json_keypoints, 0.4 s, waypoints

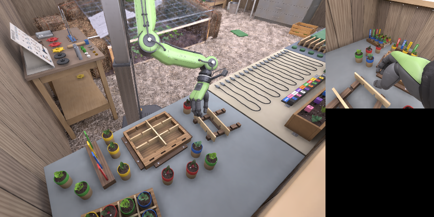R 289 -581 935, 16 -34 -93, -79 -61 9, 26, tips 15 26 125, 24 67 125, 7 67 126, -10 40 66. Base. Camera 59 -1102 1485, 6 72 -69, 99 -10 -2
{"arm": {"points": [270.0, -540.5, 1046.1, 307.3, -567.5, 932.8, 270.8, -595.4, 936.9], "thumb": [15.3, 26.1, 124.8], "index": [24.1, 67.1, 125.3], "middle": [6.8, 67.3, 125.6], "ring": [-9.8, 40.4, 66.0]}, "base": [0.0, 0.0, 0.000]}

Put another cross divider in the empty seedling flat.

{"arm": {"points": [267.7, -540.8, 1045.8, 305.0, -567.9, 932.7, 268.6, -595.7, 936.7], "thumb": [15.5, 26.0, 124.8], "index": [24.1, 67.2, 125.3], "middle": [6.8, 67.4, 125.5], "ring": [-9.8, 40.4, 66.1]}, "base": [0.0, 0.0, 0.029]}
